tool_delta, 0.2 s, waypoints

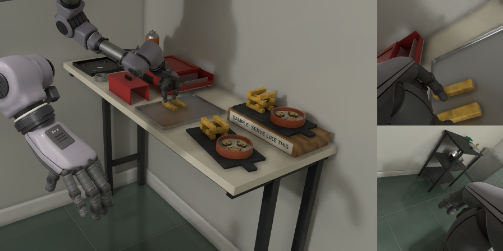R -170 434 594, 0 100 0, 92 0 -40, 96, tips 15 -12 123, 26 105 124, 5 106 125, -16 106 122, -40 102 103. L -42 607 1487, 0 100 0, -56 0 -83, 16, tips 15 -25 124, 22 -68 126, 5 -44 74, -11 -40 66, -27 -37 59. Base. Camera 652, 2 44 90, 100 -5 0

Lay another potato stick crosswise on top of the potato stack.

R500500500 L501501514500500500498t501498500i500503500m500500499r500500500l500500500 B500500500
